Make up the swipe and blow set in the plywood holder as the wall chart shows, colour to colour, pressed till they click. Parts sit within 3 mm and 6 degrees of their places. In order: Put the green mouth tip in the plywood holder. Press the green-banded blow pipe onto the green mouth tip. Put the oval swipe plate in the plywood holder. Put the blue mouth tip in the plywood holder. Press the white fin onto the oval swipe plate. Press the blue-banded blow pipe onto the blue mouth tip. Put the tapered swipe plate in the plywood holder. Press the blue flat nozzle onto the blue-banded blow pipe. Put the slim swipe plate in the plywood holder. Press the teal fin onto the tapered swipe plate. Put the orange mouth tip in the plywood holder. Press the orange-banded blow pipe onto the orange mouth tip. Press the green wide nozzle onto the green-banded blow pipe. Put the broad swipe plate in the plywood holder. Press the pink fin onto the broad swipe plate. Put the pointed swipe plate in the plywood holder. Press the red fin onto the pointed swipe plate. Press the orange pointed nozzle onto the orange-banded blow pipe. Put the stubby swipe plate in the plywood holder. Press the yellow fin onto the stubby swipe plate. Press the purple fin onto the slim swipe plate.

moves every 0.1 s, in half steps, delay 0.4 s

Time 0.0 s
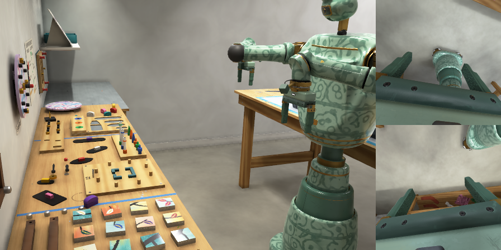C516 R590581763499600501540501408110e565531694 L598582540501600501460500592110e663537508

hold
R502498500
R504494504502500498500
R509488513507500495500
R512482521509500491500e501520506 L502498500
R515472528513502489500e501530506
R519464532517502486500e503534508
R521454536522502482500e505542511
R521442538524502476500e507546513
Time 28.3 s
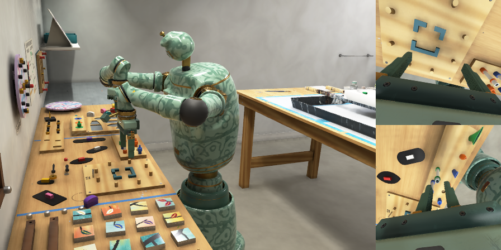C516 R431599625500600500559500581026e406565688 L449615558500600500460500592110e510564519

R500530502
R500520500
R500510500
R502504502
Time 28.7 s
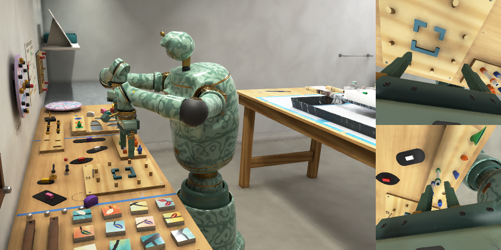C516 R431602625500600500559500581026e405567689 L449615558500600500460500592110e510564519

hold
hold
R500498500498500500474
hold
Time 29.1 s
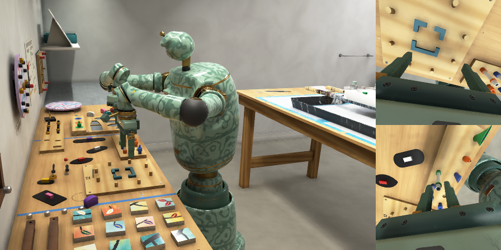C516 R431606625500600500559500581026e405571689 L449615558500600500460500592110e510564519

R502498500500500500500
hold
hold
hold
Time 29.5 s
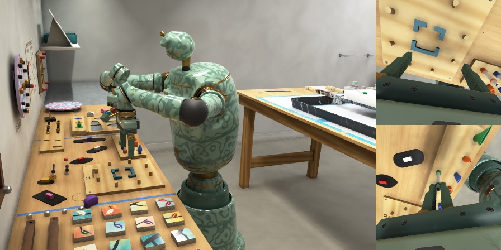C516 R431607625500600499559500581010e405571689 L449615558500600500460500592110e510564519

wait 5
R502478502
R496458507
R469450528
R440454553
R420462569
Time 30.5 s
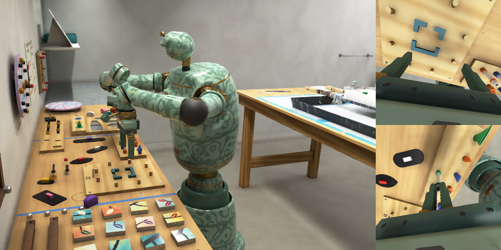C516 R431606625500600500559500581009e405571689 L449615559500600500460500592110e510564519

R412472575
R412476577502500502500
R412478577
R410482579
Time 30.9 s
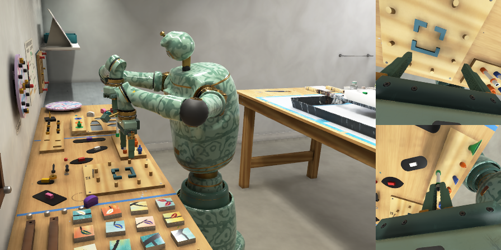C516 R424597631500600499559501581009e404564697 L449615558500600500460500592110e510564519

R410486579
R410488579
R410490577
R410496577
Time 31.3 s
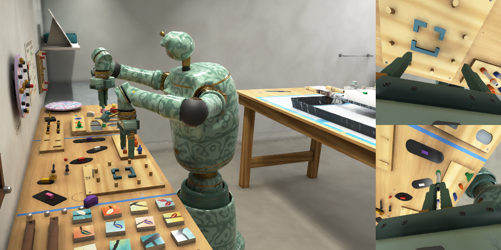C516 R405592647500600499559501581009e406559716 L449615558500600500460500592110e510564519

R415502572
R435512556
R458520536503500503500
R480516518
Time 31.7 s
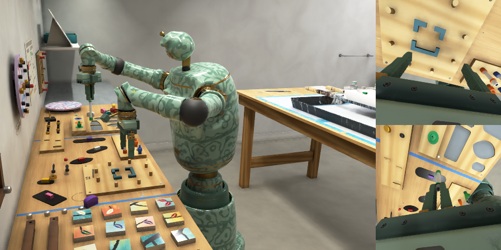C516 R388589662500600499559501581009e409556729 L449615559500600500460500592110e510564519

hold
R500500500500500500500
hold
hold
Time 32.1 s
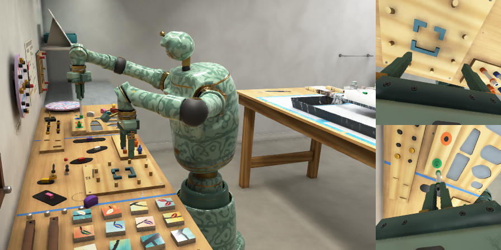C516 R372591676500600499559501581009e411556733 L449615559500600500460500592110e510564519

R500500500
R493504505
R486510507
R491512506
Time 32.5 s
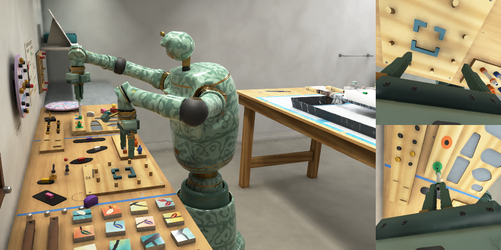C516 R371592677500600500559500581009e411556734 L449615559500600500460500592110e510564519

R498512502
R500512500
R502516500
R502518500
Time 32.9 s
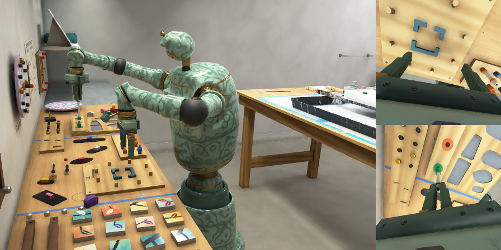C516 R369593678500600500559500581009e411557733 L449615559500600500460500592110e510564519

R500518500
R500518500
R502522500
R500526502
